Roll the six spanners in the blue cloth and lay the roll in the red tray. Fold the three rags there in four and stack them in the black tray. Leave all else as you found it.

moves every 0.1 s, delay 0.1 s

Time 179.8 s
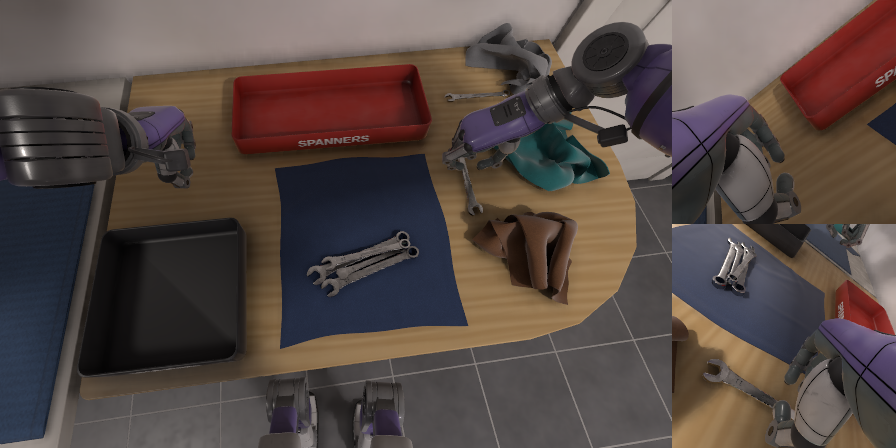C566 R554617334500600500400500495010t517529606i517565608m506544574r490540566e607546276 L444600324500600500505500400006t518468607i518438608m506456574r490460566e379525271 E500566

R501502500
R501504499
R501505498
R501505498501500499500
R501505499
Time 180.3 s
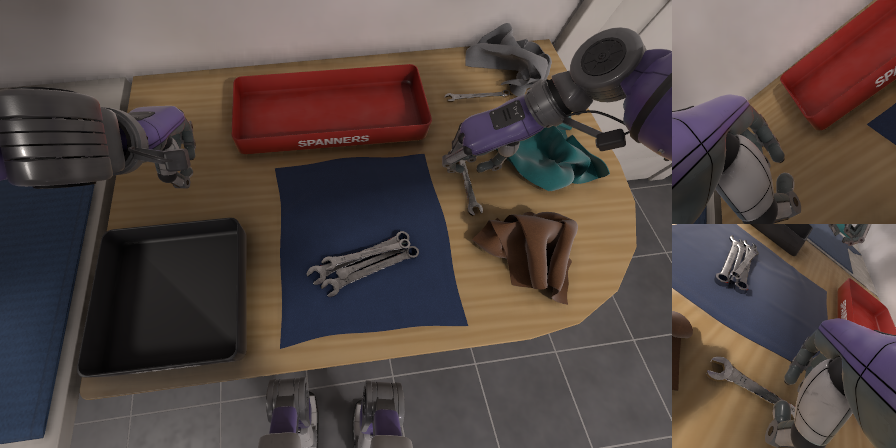C566 R555619334500600501400500495010t517529606i517565608m506544574r490540566e607547275 L444600324500600500505500400006t518468607i518438608m506456574r490460566e379525271 E500566

R500506500
R500506500
R500506500
R500506500
R500505500
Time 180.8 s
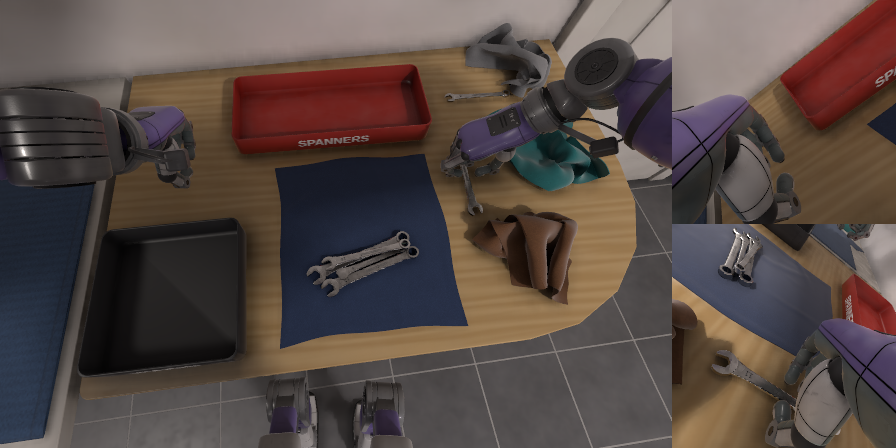C566 R555622334500600501400501495010t517529606i517565608m506544574r490540566e606548275 L444600324500600500505500400006t518468607i518438608m506456574r490460566e379525271 E500566

hold
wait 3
R500501500
R500502500
hold
R500501500
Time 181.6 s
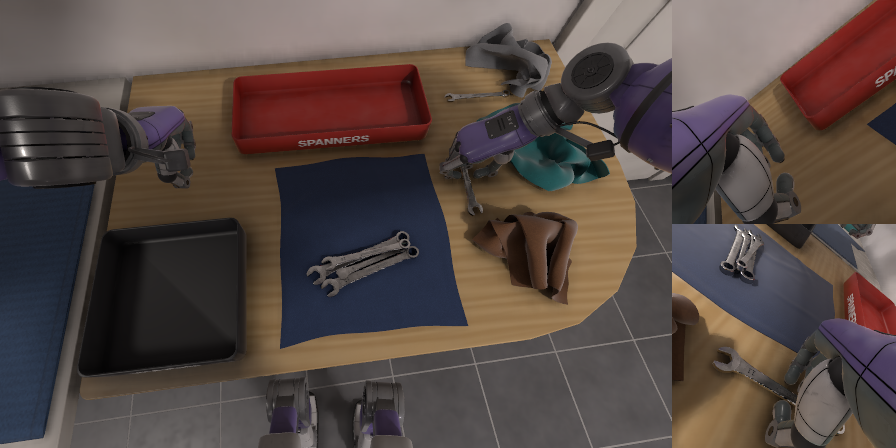C566 R555623334501600501400501495010t517529606i517565608m506544574r490540566e606549276 L444600324500600500505500400006t518468607i518438608m506456574r490460566e379525271 E500566

R500501500
R500502500
hold
R500501500
hold
hold
Rt500505500i500495500
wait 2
Rt500502500i500496501
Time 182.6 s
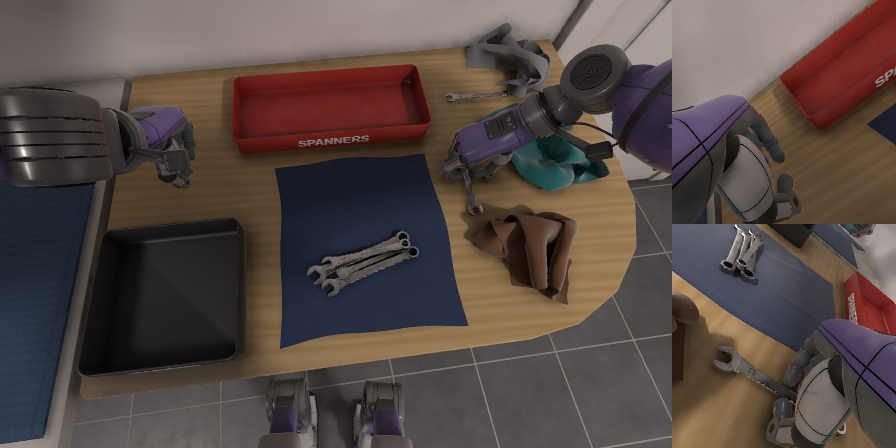C566 R555623334500600501400500495004t517533606i518561607m506544574r490540566e606549276 L444600324500600500505500400006t518468607i518438608m506456574r490460566e380525271 E500566

Ri500496501
Rt500502500i500495500
Rt500503500i500495500
Rt500500499i500499499
Rt501502498i501497498m500500499r500500499
R501501500m500500497r500500497
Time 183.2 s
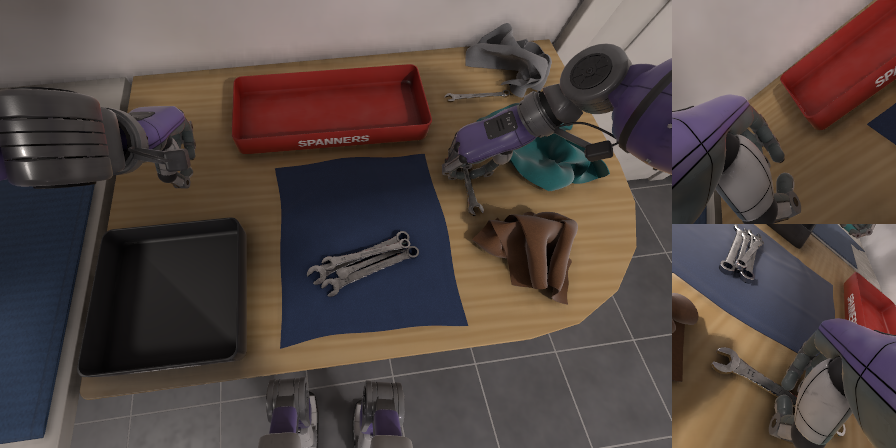C566 R555623334500600501400501495001t517534606i519557608m506544574r490540566e606549276 L444600324500600500505500400006t518468607i518438608m506456574r490460566e380525271 E500566

Rt501503499i501496499
R500501500t500503499m500500497r500500497
Rm500500497r500500497
Ri500496498m500500497r500501498
hold
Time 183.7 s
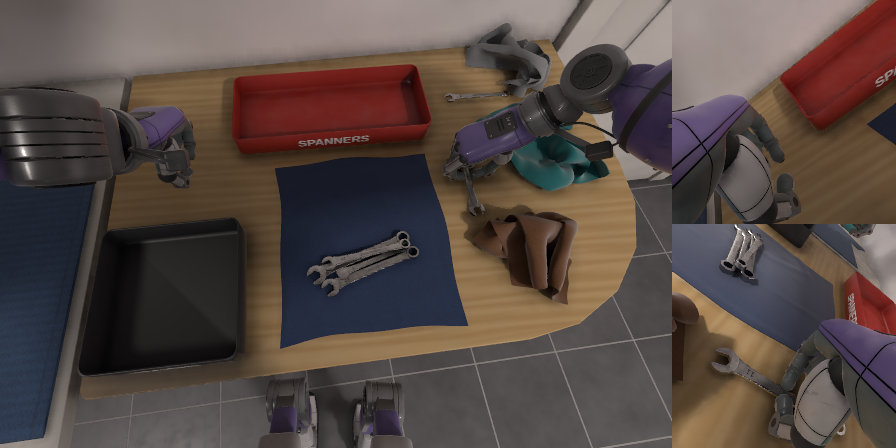C566 R555623334501600501400501495001t518535606i519557608m506544568r490541561e606549276 L444600324500600500505500400006t518468607i518438608m506456574r490460566e380525271 E500566

hold
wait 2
R500497500
R500493500
R500490501
R500490500t501505498i501495498m500500499r500500499
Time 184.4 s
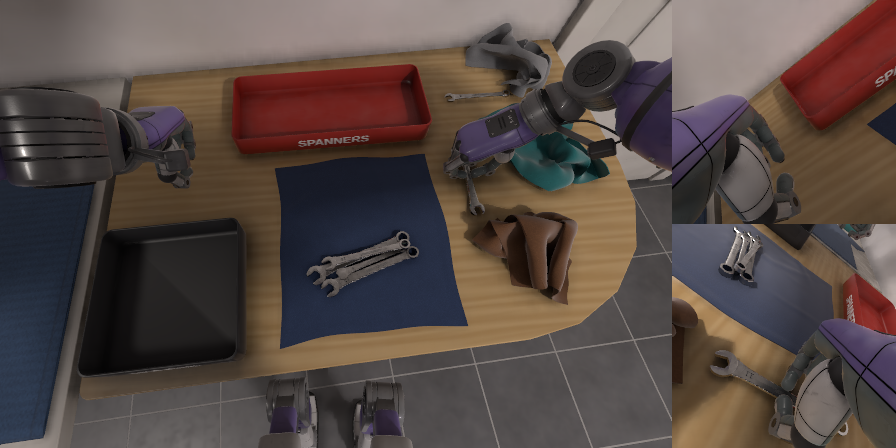C566 R555621334501600501400501495000t517534606i519556607m506544568r490541561e606548275 L444600324500600500505500400006t518468607i518438608m506456574r490460566e379525271 E500566

R500490500t501506498r500500498
R500491500t501507497i501495498m500501498r500501498
R500494500t501508496i501495498m500501498r500501498
Rt501509495i501494497m500501498r500501498
hold
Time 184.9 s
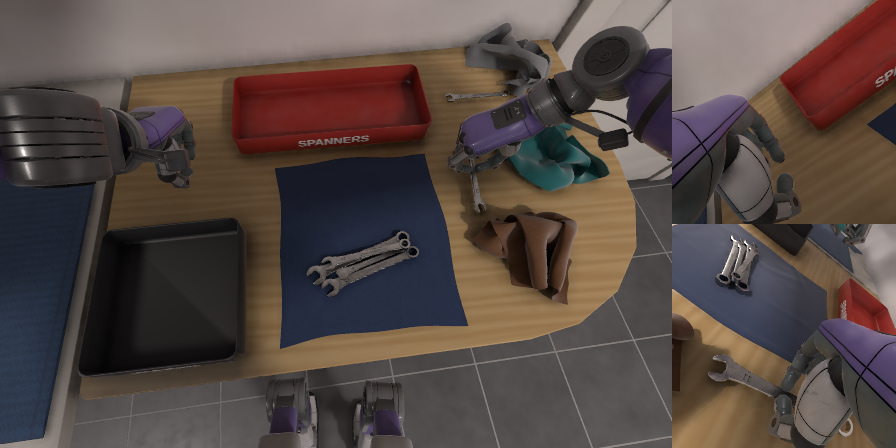C566 R555617333501600501400501495000t518534607i519554607m506545565r490543557e607547275 L444600324500600500505500400006t518468607i518438608m506456574r490460566e379525271 E500566

Ri501495498m500500498r500500498
R500499500
R497491498499502500500
R494483495499505500500
R490479492500508500500
